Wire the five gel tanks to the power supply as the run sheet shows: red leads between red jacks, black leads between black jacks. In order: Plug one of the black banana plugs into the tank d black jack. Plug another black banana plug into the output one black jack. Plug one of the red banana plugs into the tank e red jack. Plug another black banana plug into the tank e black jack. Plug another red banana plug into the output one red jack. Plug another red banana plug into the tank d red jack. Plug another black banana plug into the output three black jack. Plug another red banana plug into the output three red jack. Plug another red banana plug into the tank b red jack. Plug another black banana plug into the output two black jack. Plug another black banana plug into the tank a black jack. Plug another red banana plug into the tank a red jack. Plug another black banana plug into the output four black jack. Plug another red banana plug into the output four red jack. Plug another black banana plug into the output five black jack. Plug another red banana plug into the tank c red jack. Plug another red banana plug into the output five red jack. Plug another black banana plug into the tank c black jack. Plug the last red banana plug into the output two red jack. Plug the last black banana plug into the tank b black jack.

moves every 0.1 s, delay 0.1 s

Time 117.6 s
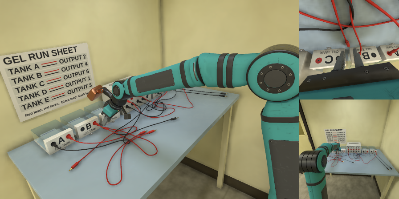C524 R436618452447581524459500409025

R496521503500497500500
R496521502
R497517501
R498511501
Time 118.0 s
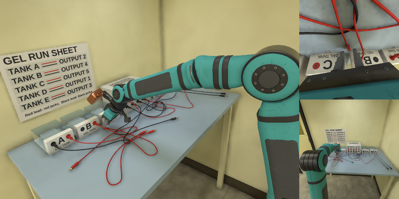C524 R434625453446581523461500408025

R500506500
hold
hold
hold
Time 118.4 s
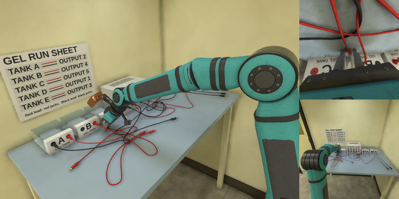C524 R434627453446581523462500408025

hold
R500498499500500500475
hold
hold
hold
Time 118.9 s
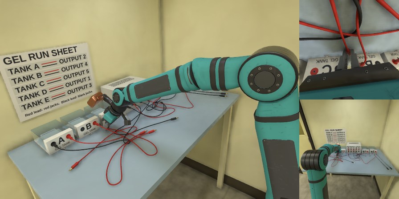C524 R434627453446581522462500408011

R501493499
R501484499
R504469502
R508453506
